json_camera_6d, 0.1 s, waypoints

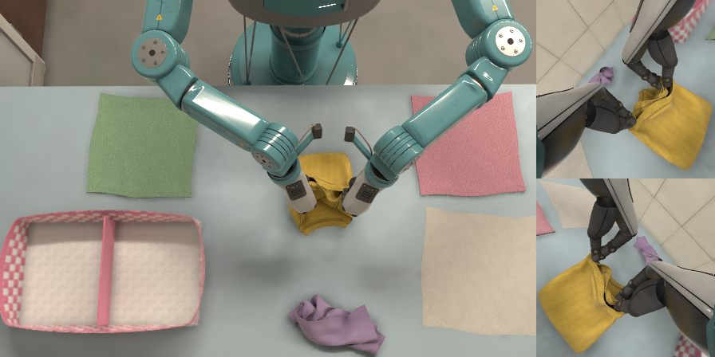R 73 27 1178, 5 -4 100, 36 93 2, 0, tips 16 37 125, 22 50 125, 4 50 125. L 174 31 1170, -4 -6 100, 35 -94 -4, 0, tips 12 -47 123, 21 -45 124, 3 -50 125. Base. Camera 2042, 0 -23 -97
{"right": {"position": [0.073, 0.027, 1.178], "rotation": [0.932, -0.357, -0.060, 0.359, 0.933, 0.021], "gripper": 0.000, "thumb": [0.016, 0.037, 0.125], "index": [0.022, 0.050, 0.125], "middle": [0.004, 0.050, 0.125]}, "left": {"position": [0.174, 0.031, 1.170], "rotation": [-0.935, -0.349, -0.059, 0.352, -0.935, -0.040], "gripper": 0.000, "thumb": [0.012, -0.047, 0.123], "index": [0.021, -0.045, 0.124], "middle": [0.003, -0.050, 0.125]}, "base": [0.000, 0.000, 0.000]}

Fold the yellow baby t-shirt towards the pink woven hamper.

{"right": {"position": [0.074, 0.057, 1.194], "rotation": [0.934, -0.353, -0.055, 0.354, 0.935, 0.022], "gripper": 0.000, "thumb": [0.020, 0.072, 0.109], "index": [0.018, 0.028, 0.114], "middle": [0.005, 0.042, 0.120]}, "left": {"position": [0.176, 0.062, 1.189], "rotation": [-0.934, -0.354, -0.049, 0.356, -0.934, -0.042], "gripper": 0.000, "thumb": [0.019, -0.075, 0.108], "index": [0.018, -0.027, 0.114], "middle": [0.005, -0.041, 0.120]}, "base": [0.000, 0.000, 0.000]}
